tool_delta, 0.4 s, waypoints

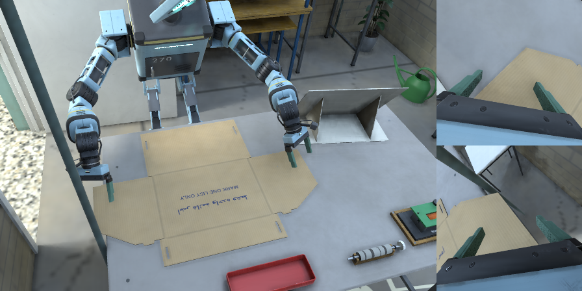R -403 1065 768, 13 82 -56, -95 26 17, 110. L 378 1059 990, 36 85 -39, -66 -7 -75, 110. Base. Camera 1108, 2 71 70, 100 -3 0

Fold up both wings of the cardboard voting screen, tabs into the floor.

R485506523500500500500 L485497527500500500500 B500500500
